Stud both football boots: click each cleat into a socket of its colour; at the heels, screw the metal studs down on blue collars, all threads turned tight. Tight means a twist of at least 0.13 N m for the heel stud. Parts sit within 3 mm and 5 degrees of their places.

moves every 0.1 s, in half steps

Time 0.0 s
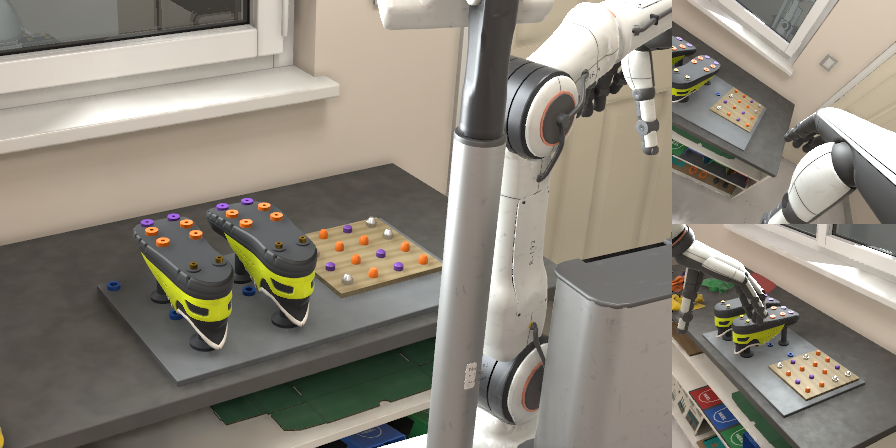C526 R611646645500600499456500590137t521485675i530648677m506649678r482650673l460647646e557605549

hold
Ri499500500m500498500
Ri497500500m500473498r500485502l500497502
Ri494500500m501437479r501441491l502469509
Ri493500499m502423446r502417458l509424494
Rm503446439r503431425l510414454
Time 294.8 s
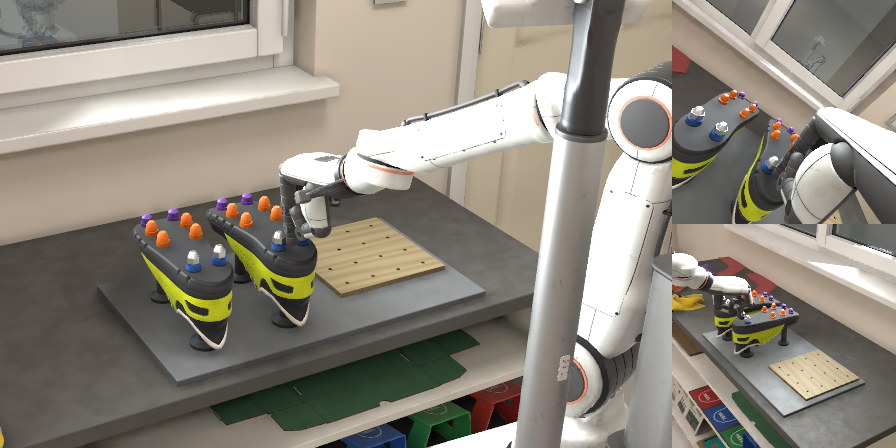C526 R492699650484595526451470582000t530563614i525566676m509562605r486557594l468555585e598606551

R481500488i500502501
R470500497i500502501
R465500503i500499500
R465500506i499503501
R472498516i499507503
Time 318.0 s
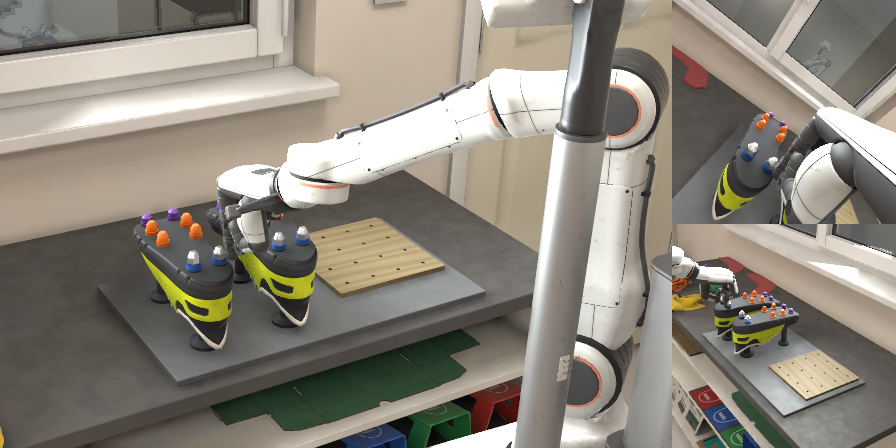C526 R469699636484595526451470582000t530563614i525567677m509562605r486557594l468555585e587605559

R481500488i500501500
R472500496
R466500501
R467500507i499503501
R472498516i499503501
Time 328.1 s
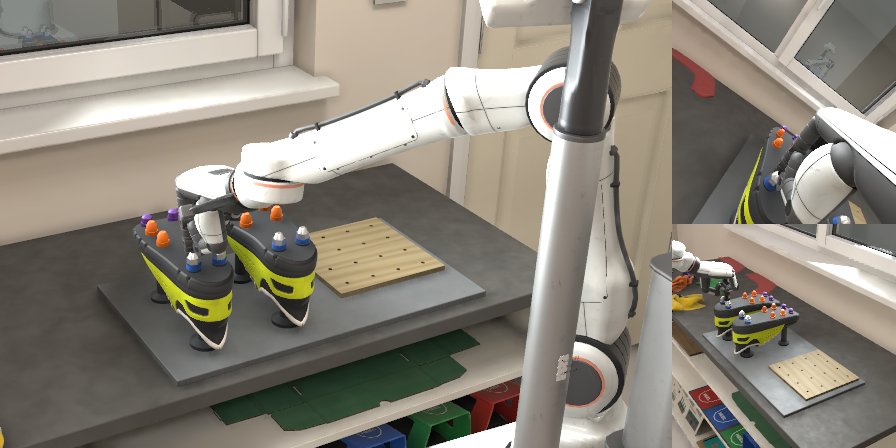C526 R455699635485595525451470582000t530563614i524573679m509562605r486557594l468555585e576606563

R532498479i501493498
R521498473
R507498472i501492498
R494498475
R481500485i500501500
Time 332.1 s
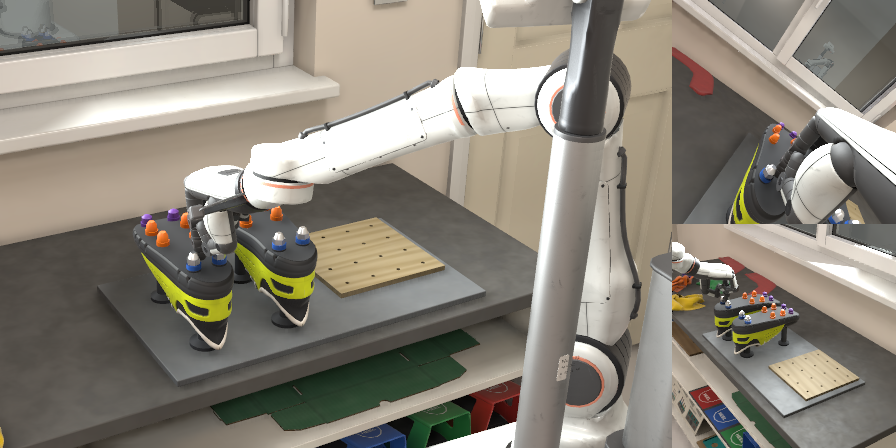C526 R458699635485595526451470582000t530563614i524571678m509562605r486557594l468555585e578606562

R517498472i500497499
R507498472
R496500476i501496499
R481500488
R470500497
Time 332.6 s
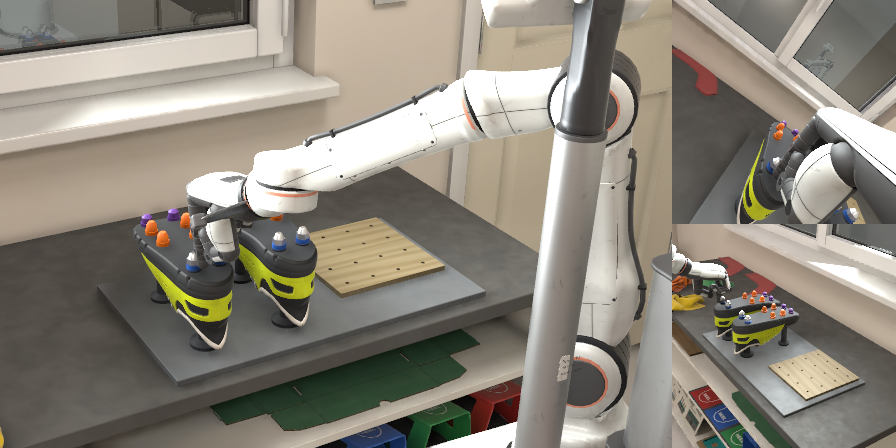C526 R458699629485595526451470582000t530563614i525566676m509562605r486557594l468555585e579606561

R465500503i500501500
R467500507i499503501
R472498516i499504501
R482498526
R495498529i499504502
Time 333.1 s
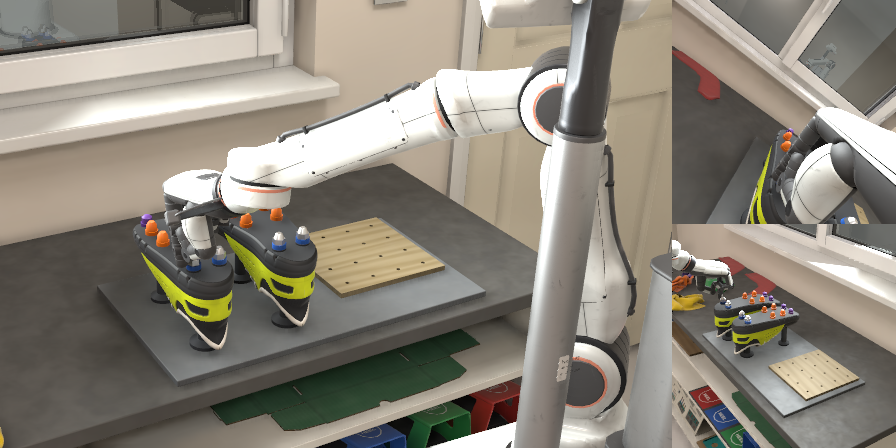C526 R450699631485596525450471582000t530562614i525564675m509562605r486557594l468555585e572607563

R508498526
R522498514i499504501
R533498506
R541498496i499503501
R539498490i500502501
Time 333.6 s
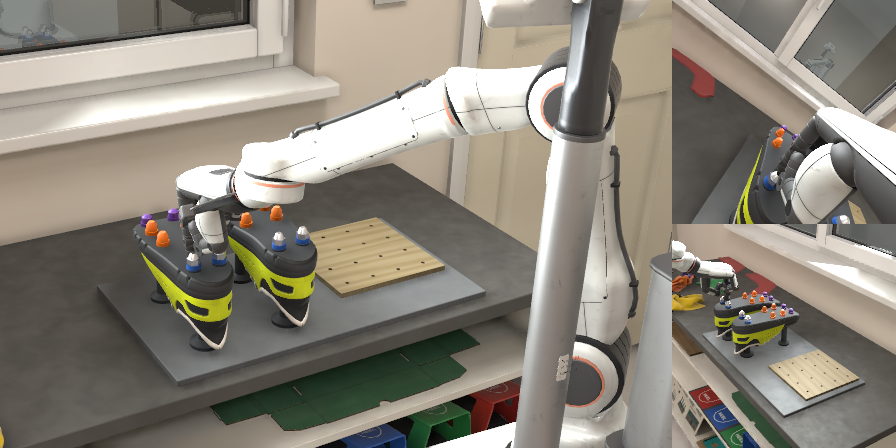C526 R455699635485596525451470582000t530563614i523574678m509562605r486557594l468555585e576606563

R530498481
R521498476i501496499
R511498483i501493498
Ri501492497
Ri501492497
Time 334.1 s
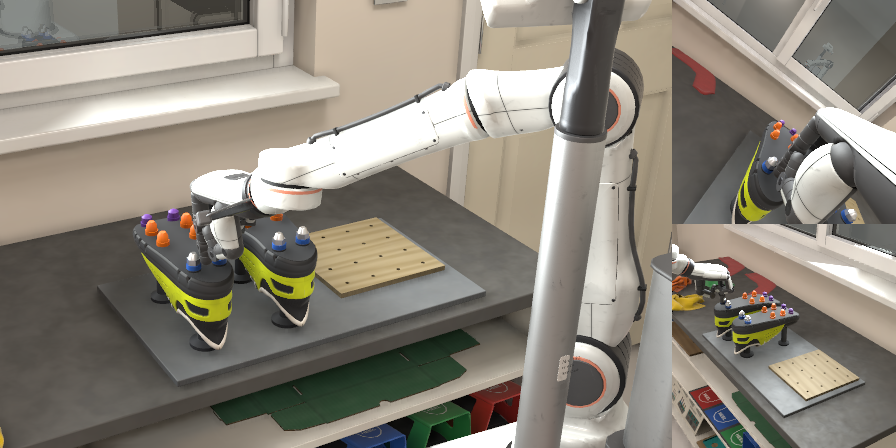C526 R460699631485595526451470582000t530563614i524569677m509562605r486557594l468555585e581606561

hold
hold
R503488500
R503478500
R500470500
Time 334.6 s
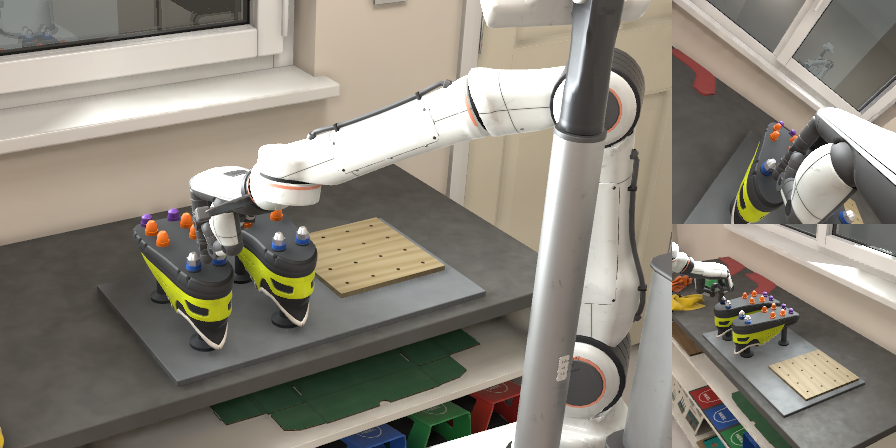C526 R460697631485595526451470582000t530563614i525565675m509562605r486557594l468555585e582605561

R499468502
R492466501
R487466500
R490476500
hold
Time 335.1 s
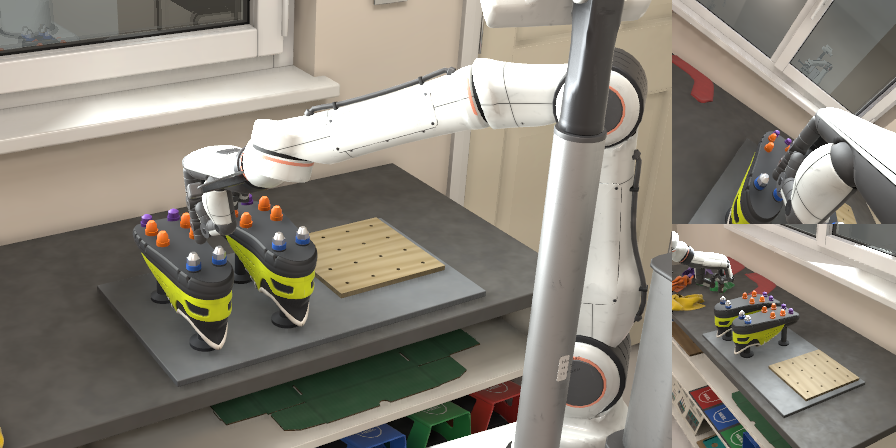C526 R457689631485596525451470582000t530563614i525565675m509562605r486557594l468555585e582605561

hold
hold
Rt500500503i499505502m500500501
Rt499499521i499525506m499501516
Rt496477552i501551507m498513544
Rt492437558i506565502m499554565l501500500
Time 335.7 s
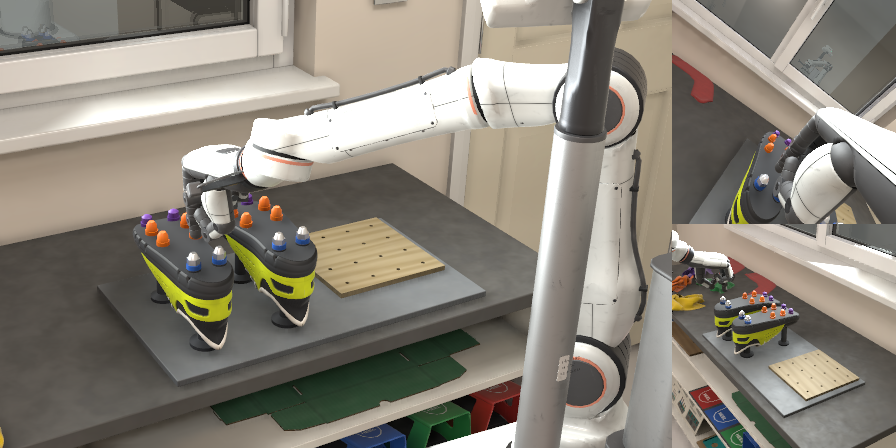C526 R457689631485596525451470582000t529560640i524591682m508563626r486557594l468555585e582605561

Rt493429537i507550498m501582552
Rt496448509i508533494m502560526l501500500
Rt499477497m502533502
Rt500492498m501514499
Rm500510499
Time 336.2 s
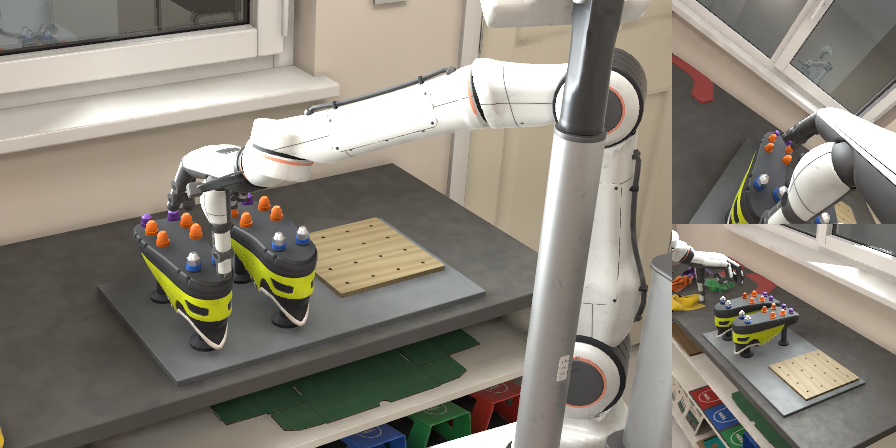C526 R457689631485596525451470582137t522486676i534647678m509645678r486557594l469555585e582605561

hold
R503498502500496500500t500505501i500494501m500491500
R503498502500488500500t500511501i500488501m500488500
R503498502500478497500t500515501i500490500m500488500
R503498502499470494500t499513500m500489500
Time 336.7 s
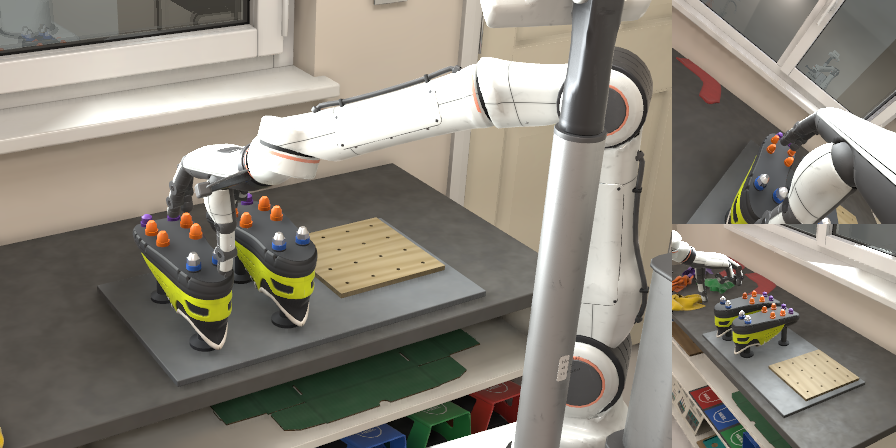C526 R457689631484596524443471577119t522496677i533635679m509637678r486557594l469555585e584605560

R502498501499466494500t499512500i500494499m500488500
R503498502501466496500t500512500i500490500m500488500
R503498502501468496500t500512500i500489500m500488500
R503498502500472497500t500511500i500489500m500488500
R502496504500476497500t500510500i500489500m500488500
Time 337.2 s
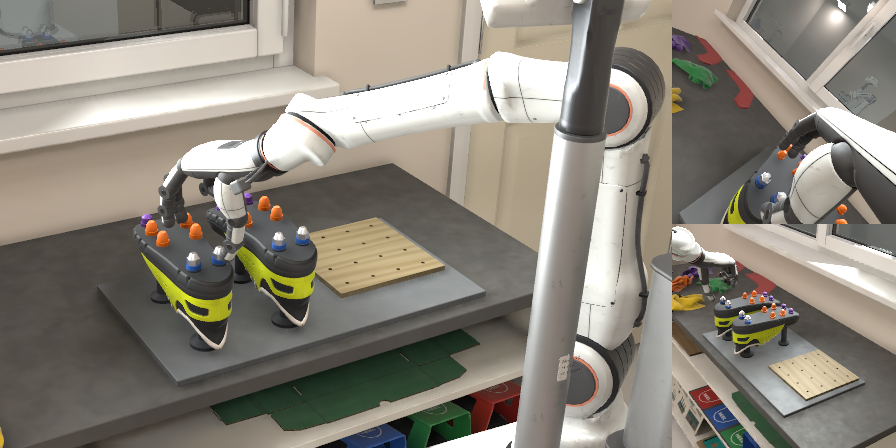C526 R457689631483597519421475556084t521515677i533622678m509618678r486557594l469555585e586605560

R502496501500478497500t500509500i500489500m500488500
R502498501500478497500t500509500i500489500m500488500
R500498503501478498500t500509500i500488500m500488500
R500498503500476497500t500509500i500487500m500488500
R502500501500476497500t500509500i500487500m500488500
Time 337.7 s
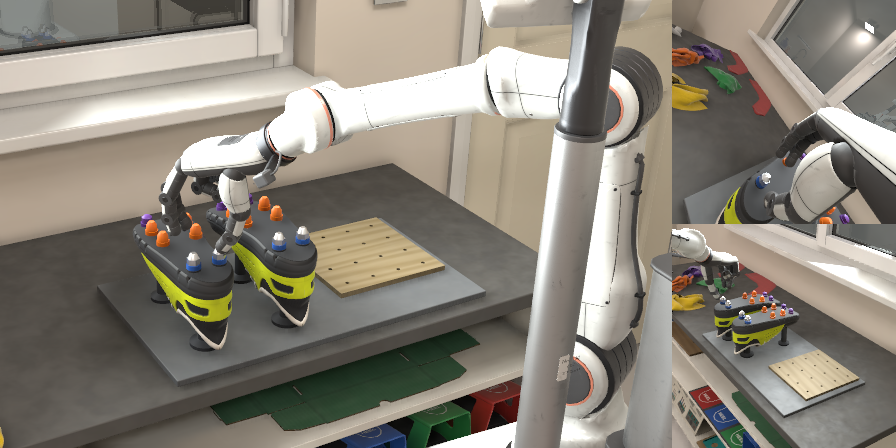C526 R457689632482597516410478538051t521529677i533603678m509599678r486557594l469555585e584605561

R502500501500474497500t500510500i500487500m500495500
R502498501501470496500t500510500i500494500m500495500
R500498503499466494500t500500499m500498500
R500498503499464494500t501511497i499493498m500492498r500500498l501501498
R500498503499462494500t500502500i500498500m500499500r500500501l501500500
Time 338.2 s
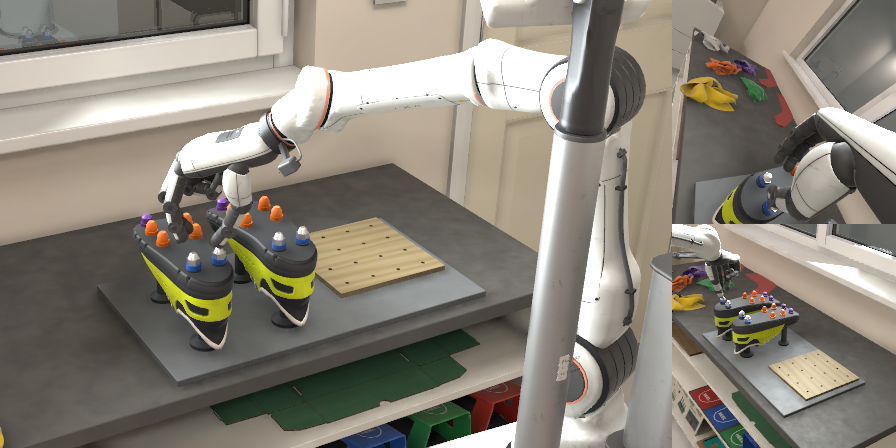C526 R456689632483598511402482510029t521539676i533591678m509589678r486557593l469555585e580606565

R500498500499462494500m500501500r500500501
R499500502499462494500t500498501i501500500m500501500r500500501
R500500503501462493500t500501500i500501500m500501500
R500500503501462493500t500501500
R500500503499462494500
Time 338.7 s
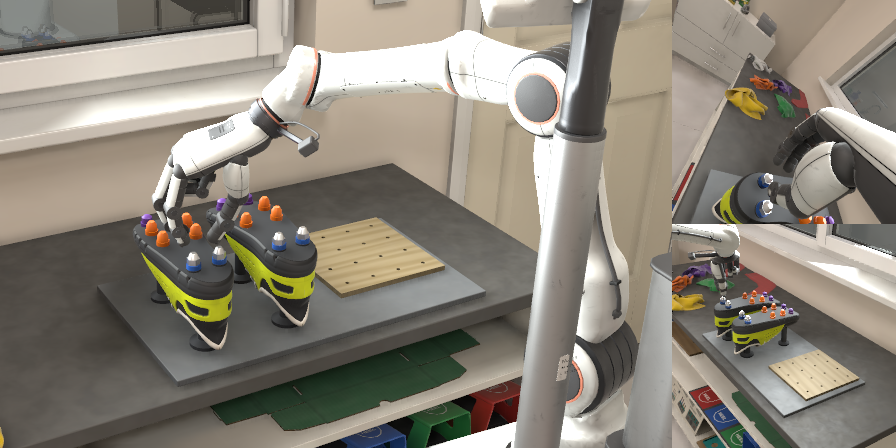C526 R456689632486599506404488475026t522543676i533590678m509589677r486557594l470555585e571608574

R500500503499462494500
R500500503499462492500
R500500500499464492500
R500500500501464493500
R499500502501462493500
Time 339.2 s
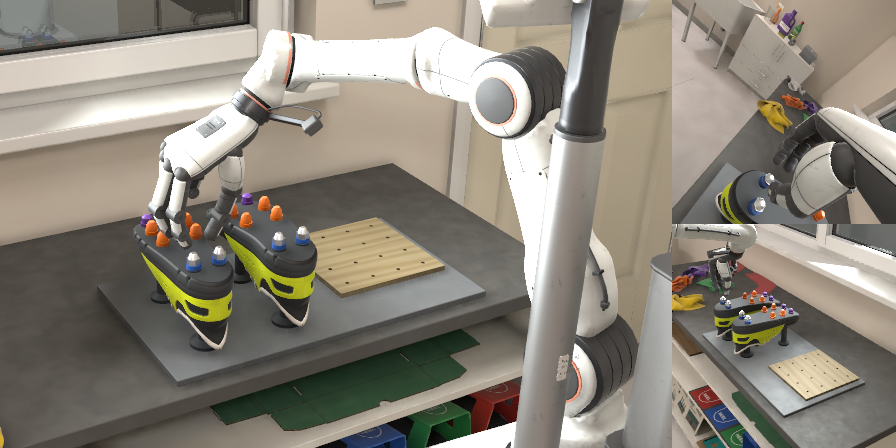C526 R455689632489599502418493443026t522543676i533590678m509590678r486557594l470555585e561613584

R500500503499462492500
R499502502499464492500
R500500500501462493500
R500500500501462493500
R500500500499464492500
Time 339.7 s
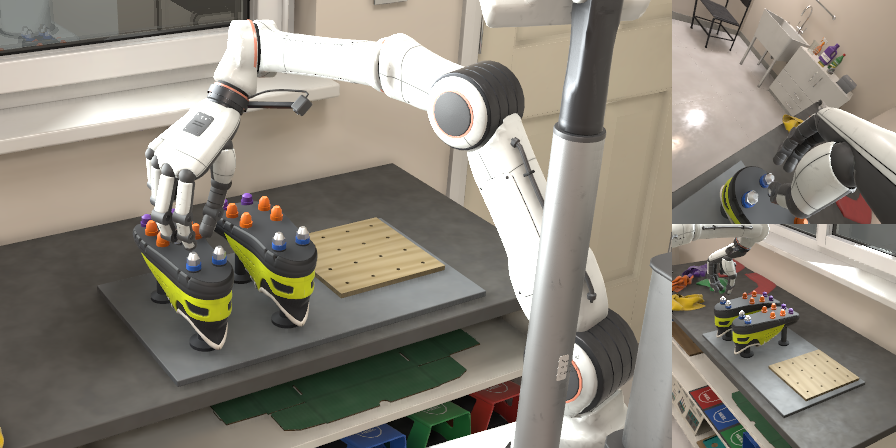C526 R454690633494600500443497418026t522543676i533590678m509590678r486557594l470555585e549622593

R498500499499464492500
R498500499501468493500
R501500498501476493500
R501500498499482494500
hold
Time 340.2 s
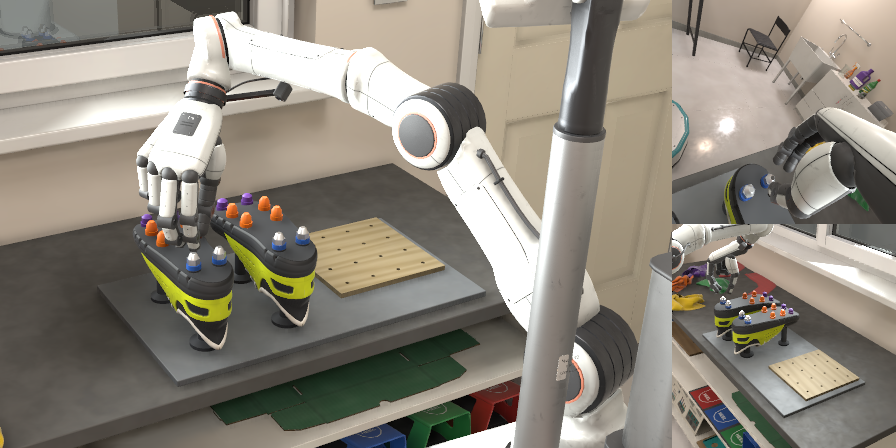C526 R454690633499600499467499406026t522543676i533590678m509590678r486557594l470555585e539632599

hold
R504498498501500498500
hold
R503498500
hold
hold
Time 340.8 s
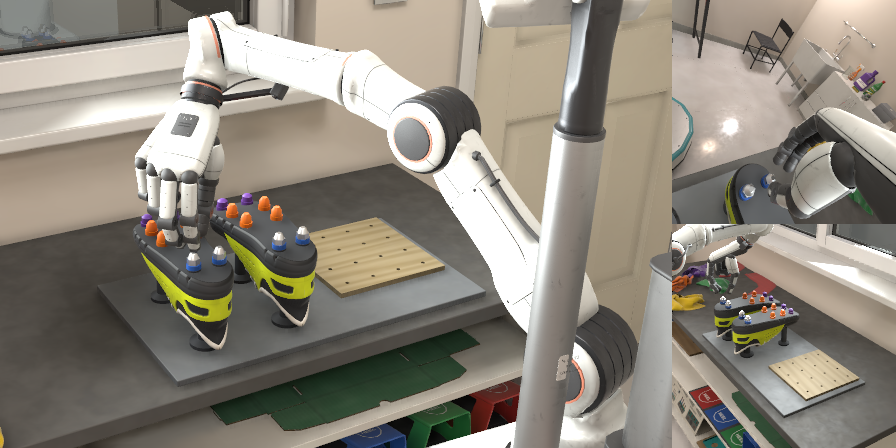C526 R454690633501600499468499405026t522543676i533590678m509590678r486557594l470555585e538632600

R504498501
hold
hold
R504496498
hold
hold
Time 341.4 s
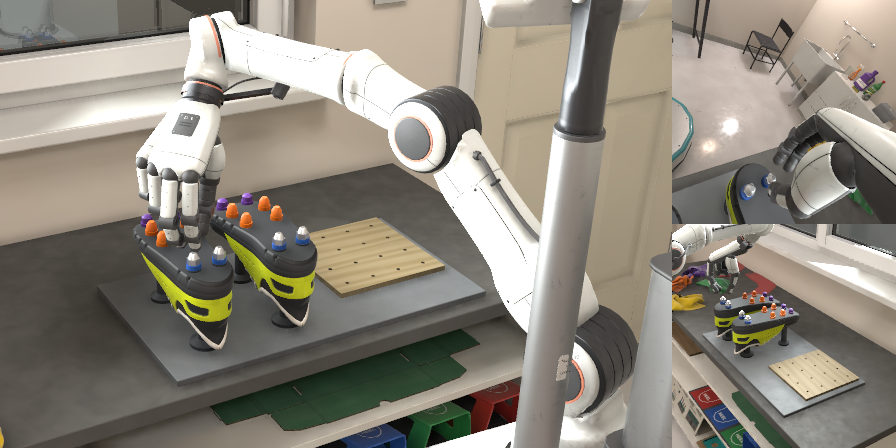C526 R454690633501600499467499405026t522543676i533590678m509590678r486557594l470555585e539632600

R503504500
R503510500
R503514500
R503514500
R503514500
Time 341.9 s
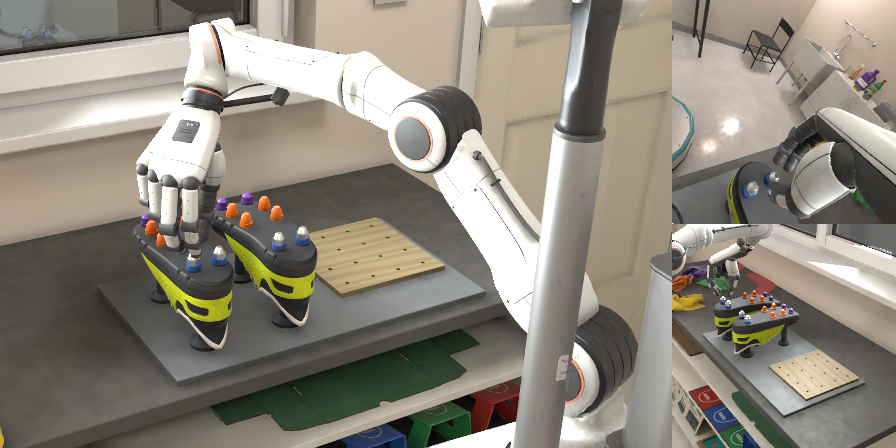C526 R454693633501600499467499405026t522543676i533590678m509590678r486557594l470555585e539632600

R503514500
R502514497
R502514497
R503514500
R503514500
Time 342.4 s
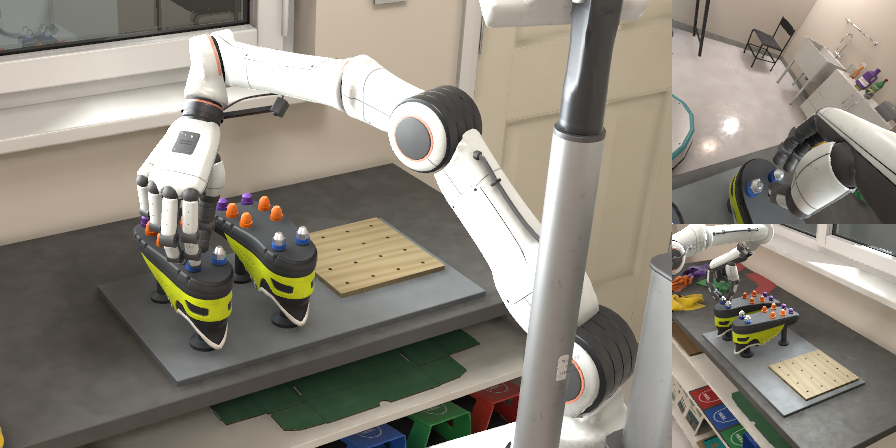C526 R454697633501600499468499405026t522543676i533590678m509590678r486557594l470555585e539632600

R503510500
hold
hold
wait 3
R501498498
hold
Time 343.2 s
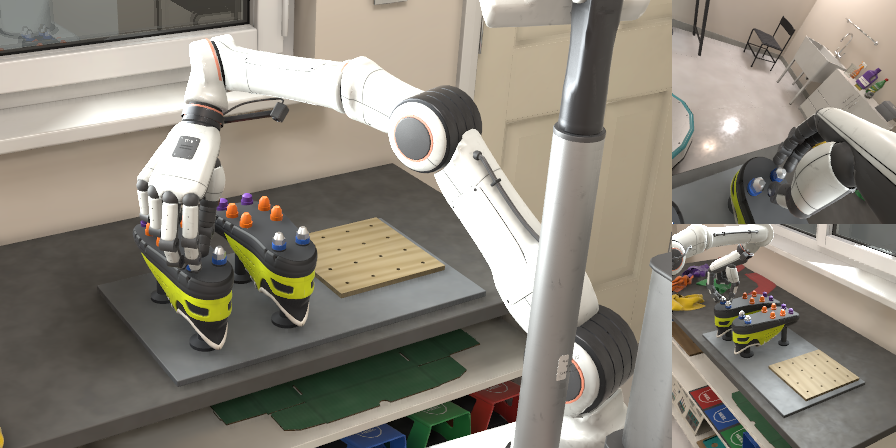C526 R454699633501600499467499405026t522543676i533590678m509590678r486557594l470555585e539632600

hold
Ri500499500
Rt500504500i500495500m500496500
R503496500
Rt500504500i500494500m500495500
Rt500504500i500494500m500496500
Ri500499499m500495500
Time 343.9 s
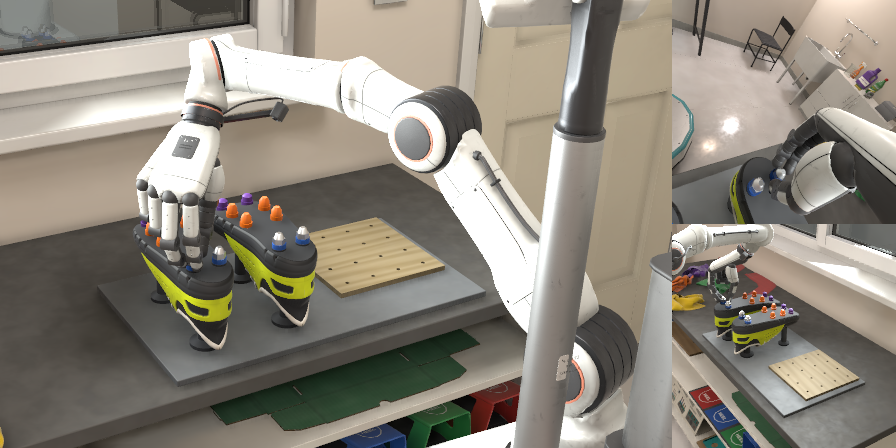C526 R454699633501600499467499405016t522547676i534584679m509585678r486557594l470555585e539632600

Rt499504500i500500499m500501500
Rt499504500m500501500
R503498500500502500500t500499500m500499500
R504498498500520500500t501507498i499495499m500493498r500500498l500501498
R504498498500542500500t502516494i498491497m499489495r500500496l501500496
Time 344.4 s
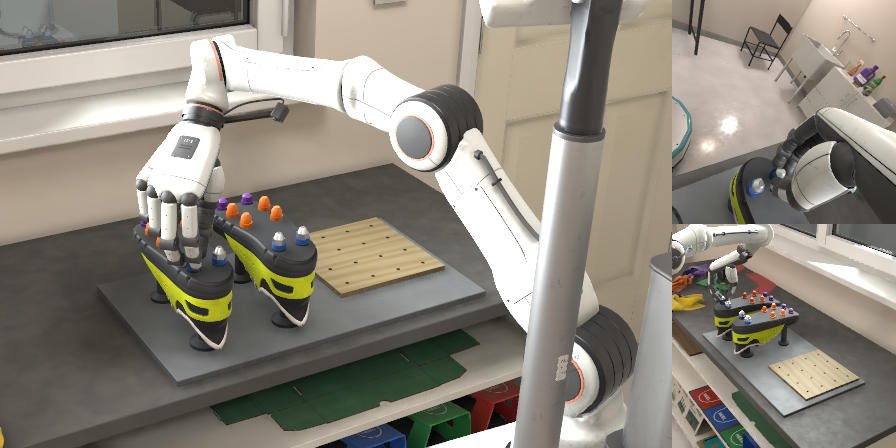C526 R454699633501600499462499408013t521550676i534584678m509583678r486557593l470555585e540631599

R506498499502564501500t503525491i498487496m499487494r500500496l501501496
R506496499502580501500t503526490i498487495m499486493r500500496l501501496
R507496498502586501500r500500496l501501496
R505496496502586501500t503524491r500501496
R504496498503582502500r500501496l500501497
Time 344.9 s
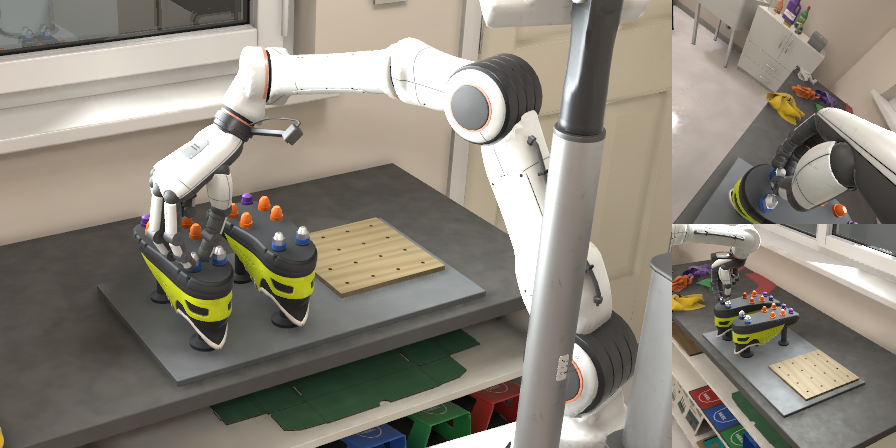C526 R454699632502600498411501454009t521552676i534582677m508583678r486557586l470557578e557615586

R504496498503574502500r500501496l500501497
R504496498503568502500
R504496498503562500500r500501496l500501497
R504496498503556500500
R504496498503548500500
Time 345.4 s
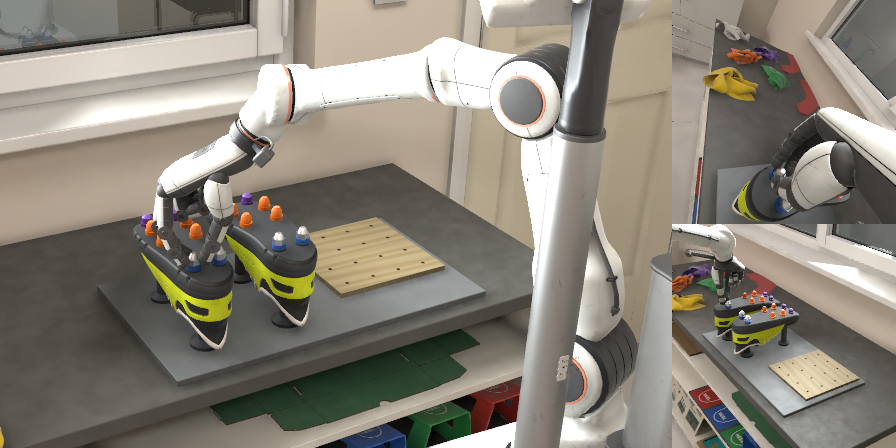C526 R454699632501600498401501514009t522553676i534583677m508582677r486559581l469558574e568609573

R504496498503546500500r499502499l500501499
R504496498503546500500
R504496498503546500500
R504496498501544498500
R503498500501544498500
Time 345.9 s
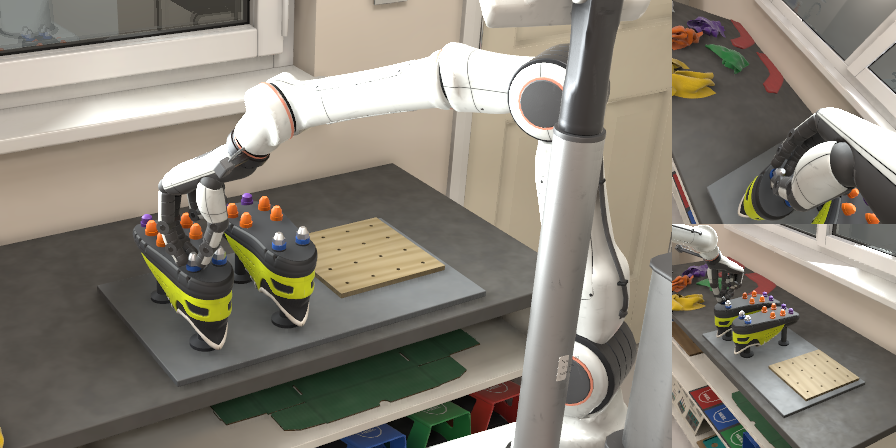C526 R454699632500600499416501554009t521553676i534583677m508583678r486560580l469559573e572607568

R503498500501544498500
R504498498501546498500
R503498500500554497500
R503498500500562497500
R503498500500566497500
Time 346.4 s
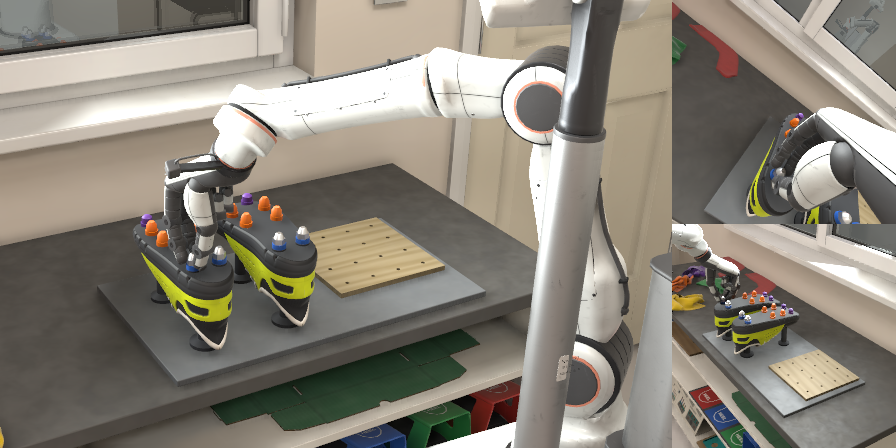C526 R454699631500600499450501587009t520553675i534583677m509583678r486560580l469559573e568608567

R502498501500576497500
R502498501500586497500
R503498500501566496500t507524491r500501499
R503498500501532496500
Rt510524491
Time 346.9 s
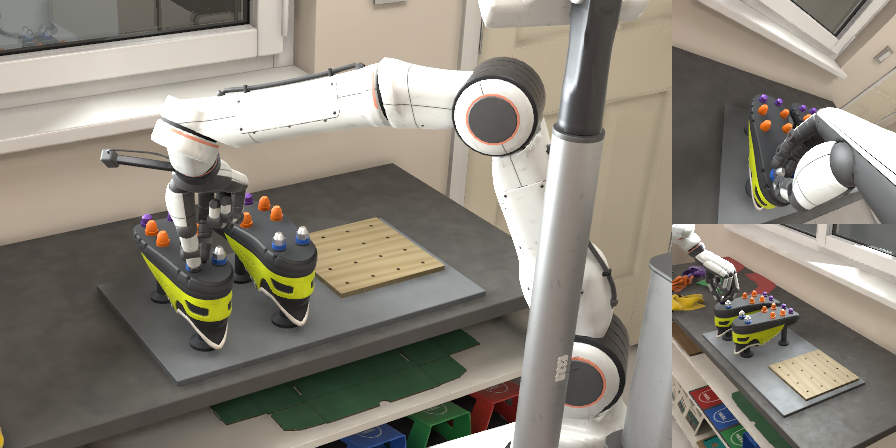C526 R453699631500600500506500600008t517553675i534581677m508583678r486561580l469559573e554612569

hold
Rt510523492
R506498502500500500500t505511496i498495498m500493497
R506498502500502500500t499500500i500501500m500501500
Rt500499500
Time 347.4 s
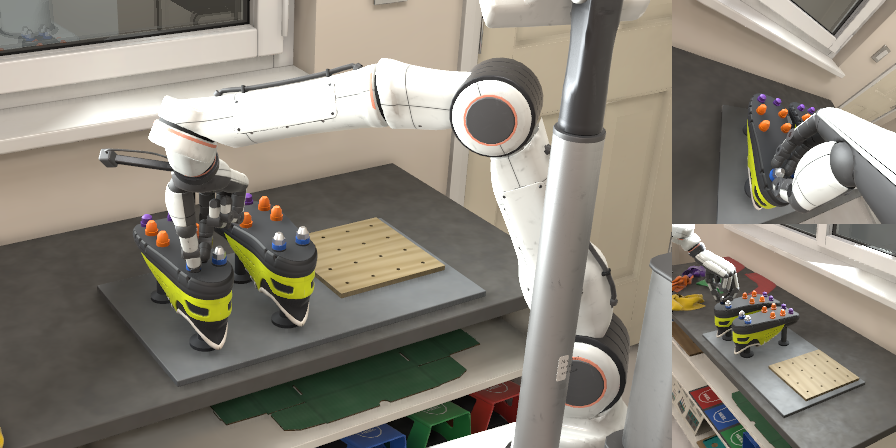C526 R454699631501600500508500600011t517551676i534583677m509583678r486561579l469559572e554613569

R504498501498498499500t500499500i500501500m500502500
R503498500500484500500t500499500i500502500m500503500
R503498500499468502500t500498500i500503500m500504500
R506498499499444502500t502494500i500507500m500505500r500499502l500500503
R506498499499422502500t503494500i499505500r500497509l501497507
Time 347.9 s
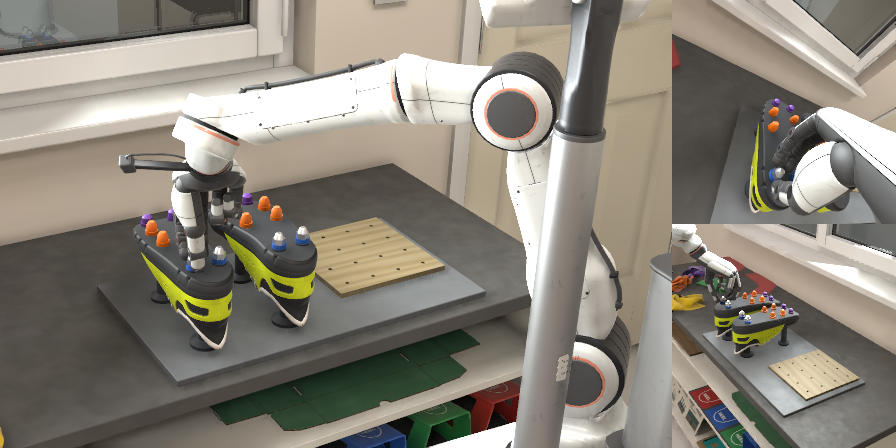C526 R454699632502600499477501597022t519546676i534588677m509589678r486560581l468559574e560610568

R504498498499420502500i499503501r500498506l501498505
R503496500500430503500t502498501l501498507
R503496500499438504500r500498505l501499505
R504496501499444504500r500497505l501498504
R503496502499450504500r500498504l501500502
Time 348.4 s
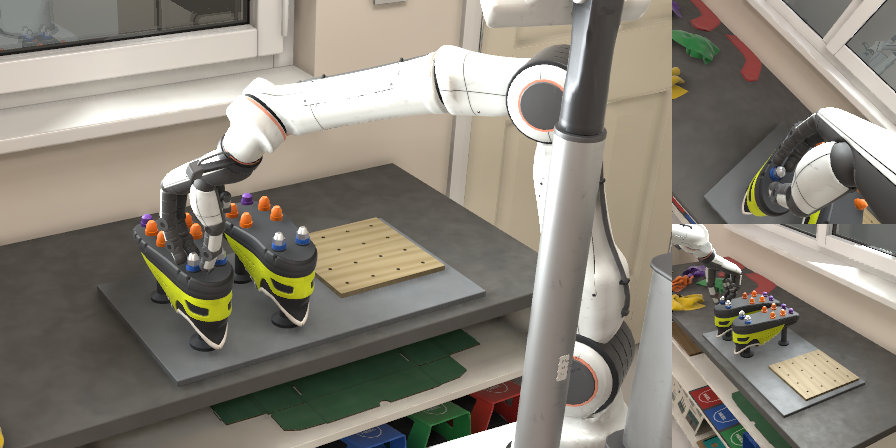C526 R455699631502600499426502567026t521542677i534590678m509590678r486556591l470555583e570607567

R503496502500452503500r500500503l501500502
R503496502500454503500r500501502
R503496502498456503500r500501502
R502496504498454503500
R500496503500452503500
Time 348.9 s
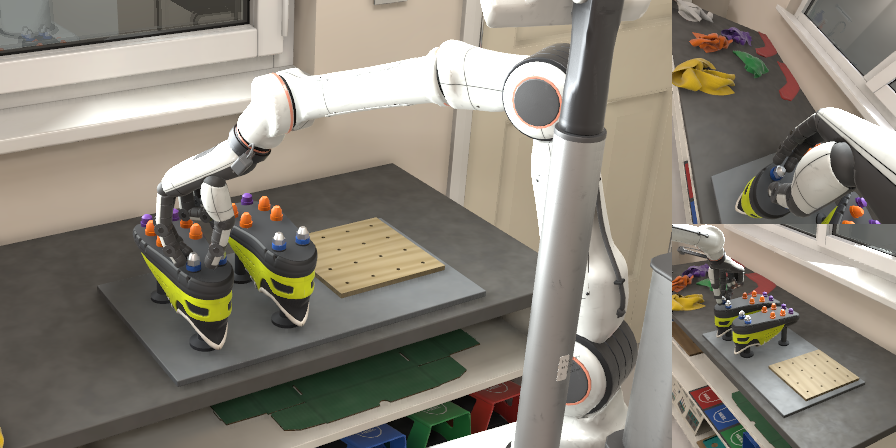C526 R455699632502600500404502529026t521542677i534590678m509590678r486557594l470556585e570608570

R500496503500452503500
R502496504498450503500
R502498504498444503500
R500498503499438502500
R500498503499448502500
